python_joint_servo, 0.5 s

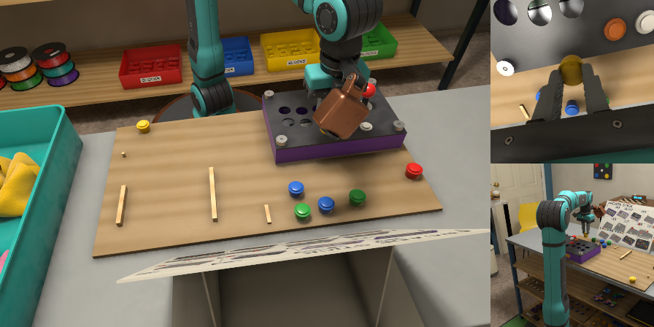R joints -5 2 99 0 79 25, 665 63 138, 1 -1 -100, 33 94 0, 23. Camera 1074 -308 610, -61 25 -75, 45 89 -6
arm.servo_j([-0.094, 0.028, 1.722, 0.000, 1.387, 0.433])
arm.gripper.move(0.023)

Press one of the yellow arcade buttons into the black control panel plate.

arm.servo_j([-0.163, -0.051, 1.836, 0.005, 1.357, 0.501])
arm.gripper.move(0.011)
